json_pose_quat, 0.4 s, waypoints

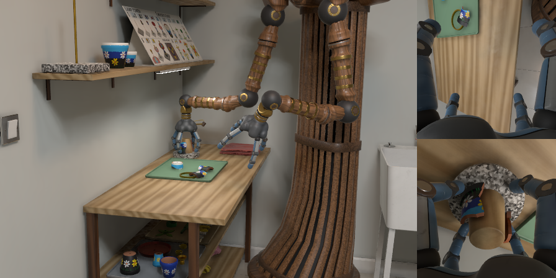R 403 -651 847, 0 1 -100, 82 58 0, 114, tips 0 -66 179, 67 0 179, 0 68 179, -67 0 179. L 476 145 1012, 14 -60 -79, -99 -5 -13, 195, tips 0 110 179, 110 0 179, 0 -110 179, -110 0 179. Base. Camera 1568 2061 1459, -43 -88 -18, -90 43 1
{"right": {"position": [0.403, -0.651, 0.847], "rotation": [0.003, -0.460, -0.888, -0.002], "gripper": 0.114, "thumb": [0.000, -0.066, 0.179], "index": [0.067, 0.000, 0.179], "middle": [0.000, 0.068, 0.179], "ring": [-0.067, 0.000, 0.179]}, "left": {"position": [0.476, 0.145, 1.012], "rotation": [0.172, 0.672, -0.666, 0.274], "gripper": 0.195, "thumb": [0.000, 0.110, 0.179], "index": [0.110, 0.000, 0.179], "middle": [0.000, -0.110, 0.179], "ring": [-0.110, 0.000, 0.179]}, "base": [0.000, 0.000, 0.000]}

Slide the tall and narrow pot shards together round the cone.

{"right": {"position": [0.403, -0.651, 0.845], "gripper": 0.074, "thumb": [0.000, -0.051, 0.179], "index": [0.052, 0.000, 0.179], "middle": [0.000, 0.052, 0.179], "ring": [-0.052, 0.000, 0.179]}, "left": {"rotation": [0.172, 0.671, -0.666, 0.275]}}
